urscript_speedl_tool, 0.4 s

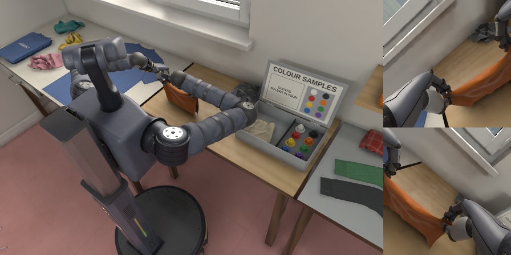R -84 884 983, -1 100 2, 59 -1 81, 0, tips 16 43 122, 23 59 125, 6 56 124, -10 43 56, -22 42 51. L -241 885 1117, 3 100 -1, -69 1 -72, 0, tips 17 -43 122, 23 -57 125, 6 -55 124, -10 -43 56, -22 -42 51. Base. Camera 1006, -8 75 66, 99 11 0

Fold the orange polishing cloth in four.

speedl(in_tool([0.005, -0.062, -0.006, 0.00, 0.00, 0.00]), a=5) # right
rq_move(255) # right
set_thumb([0.000, 0.000, 0.000]) # right
set_index([0.000, 0.000, 0.000]) # right
set_middle([0.000, 0.000, 0.000]) # right
set_ring([0.000, 0.000, 0.000]) # right
set_little([0.000, 0.000, 0.000]) # right
speedl(in_tool([0.005, 0.062, -0.005, 0.00, 0.00, 0.00]), a=5) # left
rq_move(255) # left
set_thumb([0.000, 0.000, 0.000]) # left
set_index([0.000, 0.000, 0.000]) # left
set_middle([0.000, 0.000, 0.000]) # left
set_ring([0.000, 0.000, 0.000]) # left
set_little([0.000, 0.000, 0.000]) # left
set_base([0.000, 0.000, 0.000])
